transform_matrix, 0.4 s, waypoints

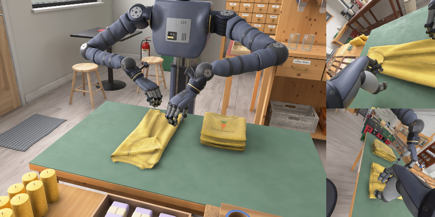R 336 -45 55, 4 22 -97, 34 91 22, 30, tips 14 24 124, 21 69 125, 4 69 125, -13 70 122, -28 72 109. L 513 111 79, 0 2 -100, -66 75 1, 34, tips 15 -23 124, 21 -71 125, 4 -71 125, -13 -72 122, -28 -73 110. Base. Camera 1461 321 583, -87 -25 -43, -29 96 3
right matrix: -0.939 0.343 0.036 0.336 0.342 0.912 0.224 -0.045 0.044 0.223 -0.974 0.055; gripper: 0.030; thumb: 0.014 0.024 0.124; index: 0.021 0.069 0.125; middle: 0.004 0.069 0.125; ring: -0.013 0.070 0.122; little: -0.028 0.072 0.109
left matrix: -0.753 -0.658 0.000 0.513 -0.658 0.753 0.018 0.111 -0.012 0.013 -1.000 0.079; gripper: 0.034; thumb: 0.015 -0.023 0.124; index: 0.021 -0.071 0.125; middle: 0.004 -0.071 0.125; ring: -0.013 -0.072 0.122; little: -0.028 -0.073 0.110
base: 0.000 0.000 0.000

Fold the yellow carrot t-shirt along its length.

right matrix: -0.688 0.723 0.060 0.335 0.721 0.672 0.170 -0.049 0.083 0.160 -0.984 0.051; gripper: 0.031; thumb: 0.015 0.024 0.124; index: 0.021 0.070 0.125; middle: 0.004 0.070 0.125; ring: -0.013 0.071 0.122
left matrix: -0.567 -0.823 0.029 0.414 -0.823 0.564 -0.065 0.096 0.037 -0.061 -0.997 0.061; index: 0.021 -0.070 0.125
